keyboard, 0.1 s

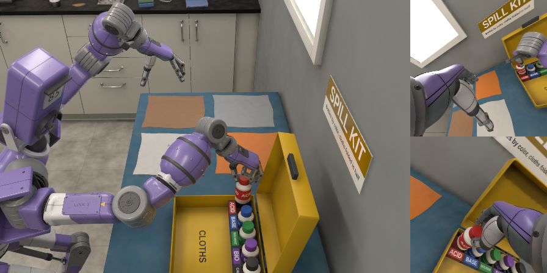R 116 869 892, -1 100 0, 100 1 -4, 26, tips 15 27 124, 24 68 125, 6 67 125, -10 43 55. L -131 625 1067, 0 100 0, -96 0 -27, 96, tips 15 12 123, 21 -106 124, 4 -106 125, -13 -107 122. Base. Camera 1838, 0 62 78, 100 0 0

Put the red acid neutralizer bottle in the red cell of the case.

R> d1 f7 x15
